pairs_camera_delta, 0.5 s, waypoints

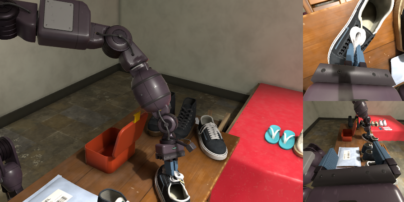R -390 125 628, 52 -21 83, 85 6 -52, 94. L 73 254 1078, 8 100 2, -83 8 -55, 5. Camera 1262, 5 -89 -44

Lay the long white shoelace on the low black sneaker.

R: position x=+0 y=+0 z=+0 | L: position x=+0 y=+0 z=+0 rotation rx=+0.0 ry=-0.4 rz=-0.2 grip=+73
